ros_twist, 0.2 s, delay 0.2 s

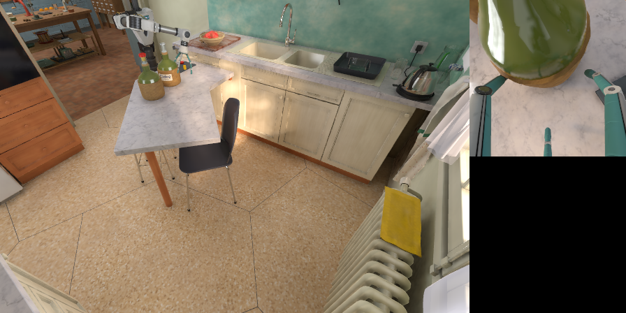R 627 -52 838, 2 -39 -92, -62 72 -32, 175, tips 0 -94 200, 82 47 199, -83 48 200. Base. Camera 2306 -1116 1639, -51 52 -69, 72 69 -2

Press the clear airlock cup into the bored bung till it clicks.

twist: {linear: {x: -0.036, y: -0.020, z: 0.000}, angular: {x: 0.04, y: 0.00, z: -0.07}}
gripper: {position: 0.175}
thumb: {thumb_x: 0.000, thumb_y: -0.005, thumb_z: -0.005}
index: {index_x: 0.000, index_y: 0.000, index_z: 0.000}
middle: {middle_x: 0.000, middle_y: 0.000, middle_z: 0.000}
cmd_vel: {linear: {x: 0.000, y: 0.000}, angular: {z: 0.00}}
